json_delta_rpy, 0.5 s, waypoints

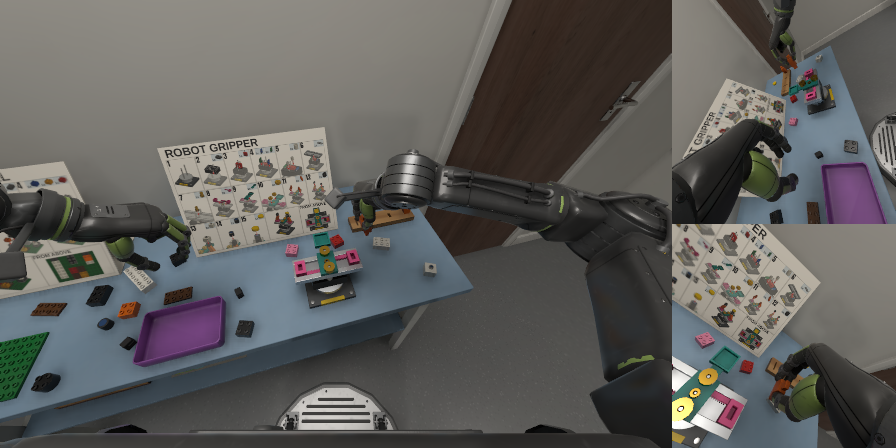R 467 -62 997, 2 -1 -100, 97 24 2, 13, tips 15 32 124, 24 60 125, 6 61 125, -10 42 56, -22 42 51. L 338 306 1037, 0 0 -100, -64 77 0, 31, tips 15 -24 124, 24 -70 126, 6 -70 125, -10 -40 66, -21 -39 59. Base. Head 0 49. Camera 100 2 1403, 66 0 -75, 0 -100 0

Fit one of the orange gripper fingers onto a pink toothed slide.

{"right": {"position": {"x": -55.7, "y": 35.4, "z": 1.3}, "rotation": {"roll": -0.1, "pitch": 0.5, "yaw": 0.1}, "grip": 0.00, "thumb": {"thumb_x": 2.0, "thumb_y": 22.7, "thumb_z": -8.2}, "index": {"index_x": -2.1, "index_y": -11.2, "index_z": -4.0}, "middle": {"middle_x": -0.8, "middle_y": -11.8, "middle_z": -5.2}, "ring": {"ring_x": -0.2, "ring_y": 0.2, "ring_z": -0.1}, "little": {"little_x": 0.4, "little_y": 0.0, "little_z": -0.2}}, "left": {"position": {"x": -0.1, "y": 0.0, "z": 0.0}, "grip": 0.33, "thumb": {"thumb_x": 0.6, "thumb_y": 0.0, "thumb_z": 0.3}, "index": {"index_x": 0.2, "index_y": -0.2, "index_z": 0.0}, "ring": {"ring_x": 0.0, "ring_y": -0.1, "ring_z": 0.1}, "little": {"little_x": 0.4, "little_y": -0.5, "little_z": -0.4}}, "base": {"forward": -0.2, "left": 0.1, "turn_left": 0.0}, "head": {"pan": -0.1, "tilt": -0.1}}
